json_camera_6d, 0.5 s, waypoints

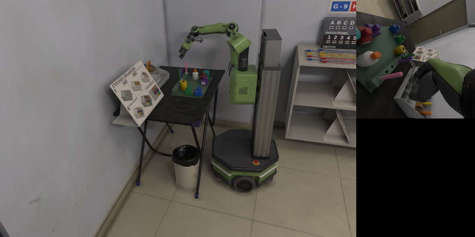R 29 -495 2197, -48 72 50, -24 45 -86, 29, tips 15 25 124, 23 68 125, 6 69 125, -10 41 66. Base. Camera 1628, -6 -85 -53
{"arm": {"position": [0.029, -0.495, 2.197], "rotation": [0.843, 0.535, 0.045, -0.238, 0.447, -0.862], "gripper": 0.029, "thumb": [0.015, 0.025, 0.124], "index": [0.023, 0.068, 0.125], "middle": [0.006, 0.069, 0.125], "ring": [-0.010, 0.041, 0.066]}, "base": [0.000, 0.000, 0.000]}

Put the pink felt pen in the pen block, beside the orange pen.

{"arm": {"position": [0.060, -0.475, 2.174], "rotation": [0.886, 0.439, 0.152, -0.073, 0.454, -0.888], "gripper": 0.029, "thumb": [0.015, 0.024, 0.124], "index": [0.023, 0.068, 0.125], "middle": [0.006, 0.069, 0.125], "ring": [-0.010, 0.041, 0.066]}, "base": [0.000, 0.000, 0.000]}
